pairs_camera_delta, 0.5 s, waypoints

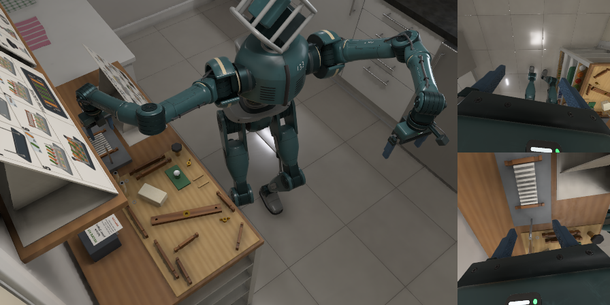R -493 -81 1557, -2 58 81, 76 -52 39, 73. L 547 -12 1263, -1 59 81, -93 30 -22, 110. Base. Camera 1403, 1 -59 -81

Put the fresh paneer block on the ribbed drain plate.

R: position x=+117 y=+92 z=-77 rotation rx=+0.2 ry=-7.5 rz=-10.9 | L: position x=+0 y=+0 z=+0 | base forward=+0 left=+0 turn_left=+0.0
